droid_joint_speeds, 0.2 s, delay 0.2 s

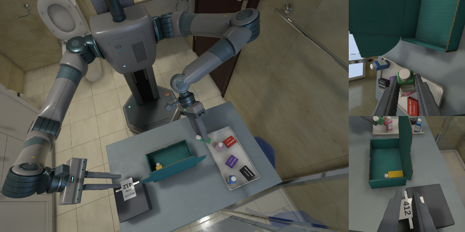R joints 77 34 -38 72 -87 96 -39, 751 -214 171, 18 65 -74, 96 -27 0, 20. L joints 114 33 -113 119 -122 78 21, 692 164 107, 70 12 -71, -66 -28 -70, 29. Torso joints 573. Base. Camera 903 -8 797, -46 12 -88, 35 93 -6

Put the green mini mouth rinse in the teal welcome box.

[-0.01, 0.00, 0.00, 0.01, 0.00, -0.01, 0.00, 0.84, 0.17, -0.25, -0.31, -0.06, -0.06, -0.33, -1.48, 0.79, 0.006, 0.000, 0.000, 0.00]
